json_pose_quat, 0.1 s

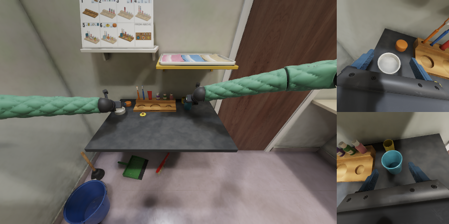R 892 -165 95, 76 10 -64, 13 -99 0, 83. L 864 377 82, 86 8 -50, 9 -100 0, 99. Base. Head 0 34. Camera 151 2 514, 82 0 -57, 0 -100 0
{"right": {"position": [0.892, -0.165, 0.095], "rotation": [0.028, -0.904, -0.060, -0.422], "gripper": 0.083}, "left": {"position": [0.864, 0.377, 0.082], "rotation": [0.022, -0.865, -0.037, -0.500], "gripper": 0.099}, "base": [0.000, 0.000, 0.000], "head": [0.000, 0.602]}

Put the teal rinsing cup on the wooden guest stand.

{"right": {"position": [0.894, -0.165, 0.093]}}
